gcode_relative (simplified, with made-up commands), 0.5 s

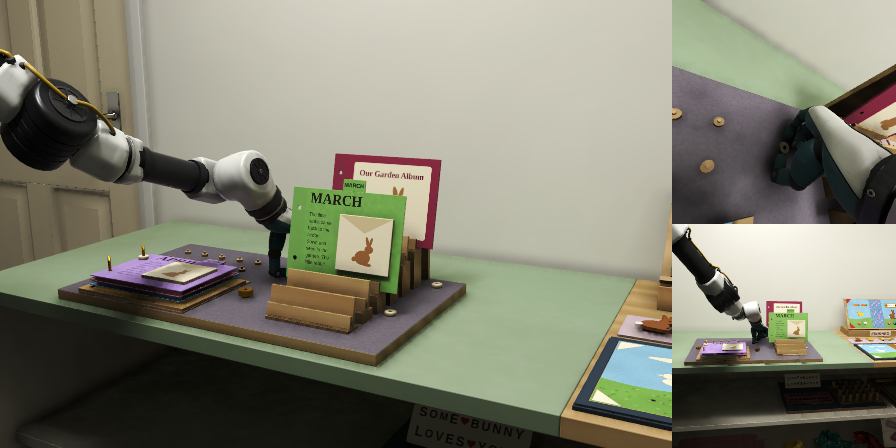R 409 -648 14, 0 0 -100, 74 -67 0, 16, tips 17 25 107, 17 68 107, 6 43 75, -10 40 66, -21 39 59. Base. Camera -805 -976 400, 95 20 -23, 20 -98 -1

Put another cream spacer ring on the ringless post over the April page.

G91 G1 X-1.4 Y0.6 Z1.0 A0.0 B0.0 C0.0 S11.5
M100 (thumb) 0.1 4.7 -0.5
M100 (index) 0.0 -5.0 0.0
